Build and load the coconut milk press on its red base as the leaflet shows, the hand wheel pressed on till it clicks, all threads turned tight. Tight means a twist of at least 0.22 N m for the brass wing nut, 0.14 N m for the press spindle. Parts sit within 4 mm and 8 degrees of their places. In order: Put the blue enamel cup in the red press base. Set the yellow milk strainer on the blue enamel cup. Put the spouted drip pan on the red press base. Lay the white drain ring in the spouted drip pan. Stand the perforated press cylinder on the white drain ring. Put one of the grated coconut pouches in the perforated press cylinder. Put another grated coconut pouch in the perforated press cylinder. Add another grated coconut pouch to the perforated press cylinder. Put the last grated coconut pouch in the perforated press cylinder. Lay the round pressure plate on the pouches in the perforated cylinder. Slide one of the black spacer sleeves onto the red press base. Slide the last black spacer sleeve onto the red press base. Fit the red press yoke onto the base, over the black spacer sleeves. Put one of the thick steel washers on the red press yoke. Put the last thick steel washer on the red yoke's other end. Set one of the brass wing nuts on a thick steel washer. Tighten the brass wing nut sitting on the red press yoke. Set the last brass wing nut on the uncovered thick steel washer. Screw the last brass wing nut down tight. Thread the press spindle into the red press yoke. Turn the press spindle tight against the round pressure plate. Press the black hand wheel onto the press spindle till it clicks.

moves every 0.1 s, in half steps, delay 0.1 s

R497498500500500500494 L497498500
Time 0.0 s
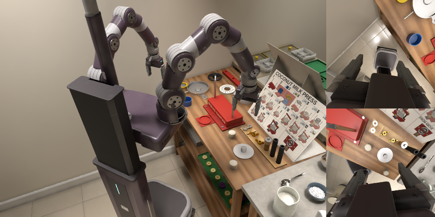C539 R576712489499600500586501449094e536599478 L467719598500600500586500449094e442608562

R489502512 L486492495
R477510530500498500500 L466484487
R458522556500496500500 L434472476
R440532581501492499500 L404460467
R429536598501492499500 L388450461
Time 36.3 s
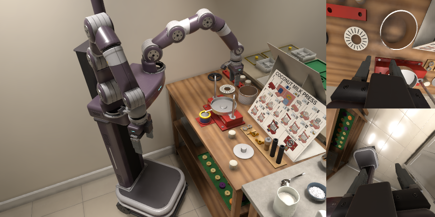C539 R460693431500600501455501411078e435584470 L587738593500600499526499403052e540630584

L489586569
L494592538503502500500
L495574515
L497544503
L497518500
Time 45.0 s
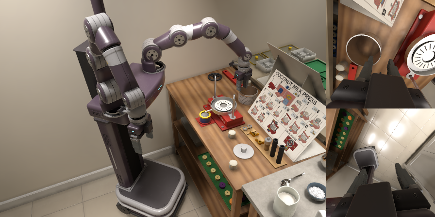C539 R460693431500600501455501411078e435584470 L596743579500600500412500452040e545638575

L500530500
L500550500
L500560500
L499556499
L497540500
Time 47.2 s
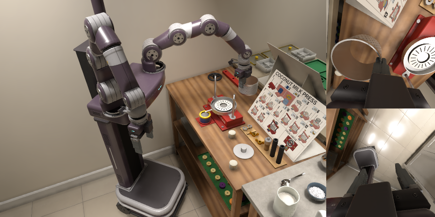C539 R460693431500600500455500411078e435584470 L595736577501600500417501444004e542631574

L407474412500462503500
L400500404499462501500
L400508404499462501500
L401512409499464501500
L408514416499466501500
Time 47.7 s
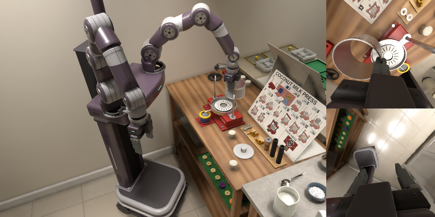C539 R460693431500600501455501411078e435585470 L572730555501600501441501419004e532614560

L435522440499476501500
L463528468499488501500
L484522488499494501500
hold
hold
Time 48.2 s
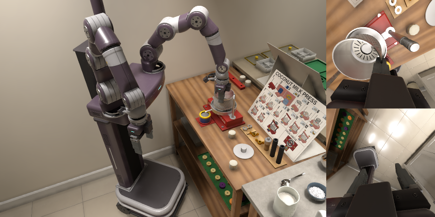C539 R460693431500600501455501411078e435585470 L558735542500600500457500410004e529615550

hold
L499500501
L500504503501500499500
L500508503
L499508501
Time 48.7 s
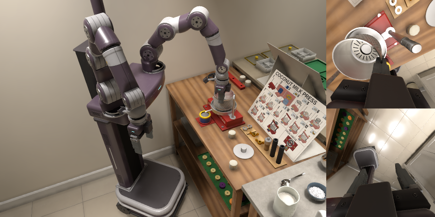C539 R460693431500600501455501411078e435584470 L558736542500600500457500410004e529615550

L499508501
L499506501
L499508501
L499510501
L499510501
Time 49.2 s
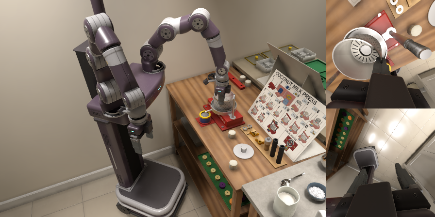C539 R460693431500600501455501411078e435584470 L558739542500600501457500410004e531617550

L499508501
hold
hold
hold
hold
L499500501500500500540
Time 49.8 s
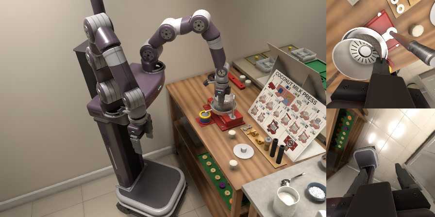C539 R460693431500600501455501411078e435585470 L558741542500600501457501410004e531619550

L499500501500500500540
L499498501499500499537
hold
L497498500500500500500
hold
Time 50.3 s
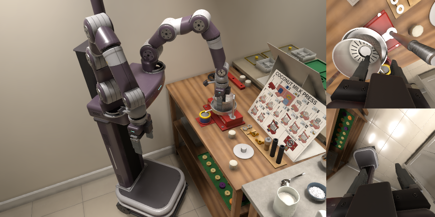C539 R460693431500600501455501411078e435585470 L558741542501600500457500410058e531619550

L499486501
L499464501
L505442512500498497500
L517426531497492494500
L531434561496484493500
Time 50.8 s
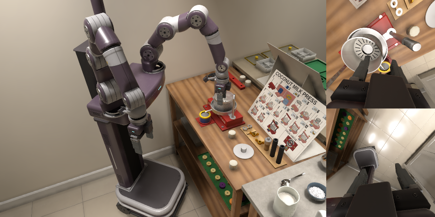C539 R460693431500600501455501411078e435585470 L559732543502600500458501409058e529614551

L546460590496480490500
L559482611495478488500
L565492617496476487500
L563496618498476486500
L562496619498476486500
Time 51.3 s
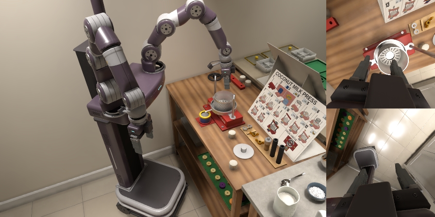C539 R460693431500600501455501411078e435585470 L573724568512599497476500403058e527608568

L562496619501476486500
L562496619501476486500
L563496621499476484500
L563496621501476483500
L562494619502476485500
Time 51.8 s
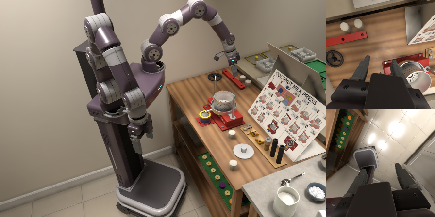C539 R460693431500600501455501411078e435585470 L590724599524597498496499400058e531615585

L562494619502476485500
L560494618502476485500
L561494615504476486500
L552494599505480488500
L536496573503484489500
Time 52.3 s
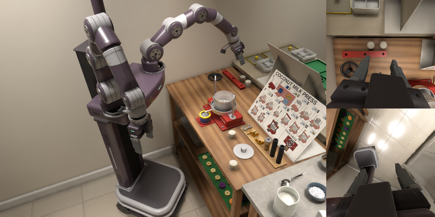C539 R460693431500600501455501411078e435585470 L606723629535594506517500401058e534627600

L519498542503490492500
L508498517
hold
hold
hold
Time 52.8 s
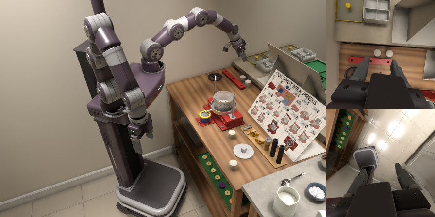C539 R460693431500600501455501411078e435585470 L610723637538592509523500403058e535633604

hold
hold
R497508500e500508500 L496504498e500506500
R496522498e500522500 L496518498e500520500
R496536498e500536500 L499534499e501536501
R499548499e503542494 L499546499e503546503
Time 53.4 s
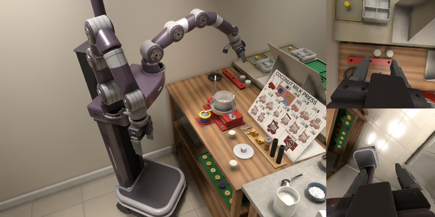C539 R460697431500600501455501411078e435587470 L610726637538592509523500403058e535635604

R499550499e505544493 L499548499e501546501
R499544499e503540497 L497542500e501542501
R496536498e499538501 L497532500e500538500
R496538498e499538501 L497534500e500540500
R497538500e499540501 L497536500e500540500
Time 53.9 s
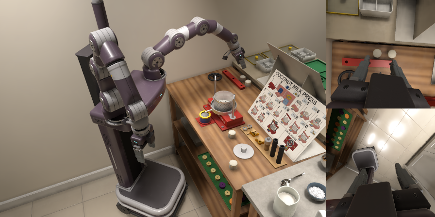C539 R460708431500600500455501411078e436597469 L610738637538592509523500403058e535647604

R497538500e500540500 L497538497e500540500
R497536500e499538501 L499534499e500538500
R497536500e500538500 L499534499e500538500
R499532499e498536504 L497530500e499534501
R497522497e494532508 L497518500e497526500
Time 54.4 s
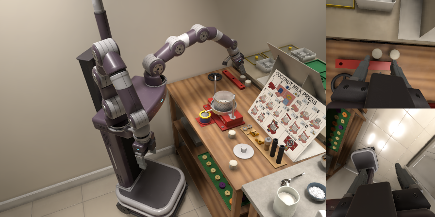C539 R460718431500600501455501411078e436608469 L610748637538592509523500403058e535657604

R496508498
hold
hold
hold
R499500499
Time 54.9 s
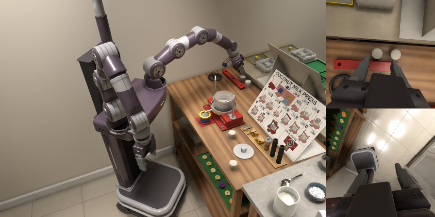C539 R460720431500600501455501411078e435612470 L610750637538592509523500403058e535660604

L496502504
L491512514500498500500
L489516518
L491510511
L496502504499500499500
hold
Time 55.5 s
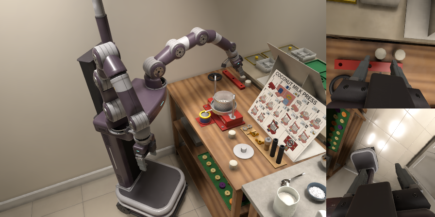C539 R460720431500600501455501411078e435612470 L608752639538592509524500403058e535662606

hold
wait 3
L497496497
hold
hold
hold
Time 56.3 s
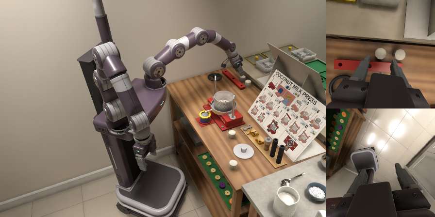C539 R460720431500600501455501411078e435612470 L608752639538592509523500403058e535662606

L504514502
L511530503
L517540504501498501500
L517540504
L513532502500500500500
